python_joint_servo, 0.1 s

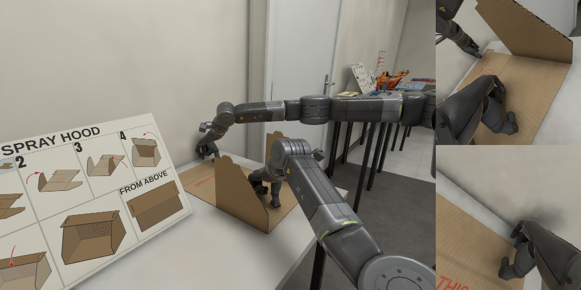R joints 96 16 -88 26 -115 64 -135, 761 -285 809, -9 5 -100, 87 -49 -10, 30, tips 16 16 107, 16 78 108, 6 44 74, -10 40 66, -21 39 59. L joints 70 15 -62 94 55 -73 9, 520 -63 799, 1 0 -100, -53 84 -1, 29, tips 15 -17 107, 16 -78 107, 6 -44 74, -10 -41 66, -21 -39 59. Torso joints 180. Camera 521 544 1202, 22 -91 -35, -97 -22 -3
right.servo_j([1.671, 0.271, -1.531, 0.454, -1.998, 1.115, -2.351])
right.gripper.move(0.030)
right.move_thumb(0.016, 0.016, 0.107)
right.move_index(0.016, 0.078, 0.108)
right.move_middle(0.006, 0.044, 0.074)
right.move_ring(-0.010, 0.040, 0.066)
right.move_little(-0.021, 0.039, 0.059)
left.servo_j([1.228, 0.262, -1.076, 1.636, 0.966, -1.268, 0.150])
left.gripper.move(0.029)
left.move_thumb(0.015, -0.017, 0.107)
left.move_index(0.016, -0.078, 0.107)
left.move_middle(0.006, -0.044, 0.074)
left.move_ring(-0.010, -0.041, 0.066)
left.move_little(-0.021, -0.039, 0.059)
torso.move(0.180)

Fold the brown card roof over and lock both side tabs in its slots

right.servo_j([1.658, 0.258, -1.533, 0.427, -1.999, 1.095, -2.357])
right.gripper.move(0.029)
left.servo_j([1.220, 0.264, -1.080, 1.631, 0.963, -1.260, 0.145])
left.gripper.move(0.030)
left.move_thumb(0.016, -0.016, 0.107)
left.move_index(0.016, -0.078, 0.108)
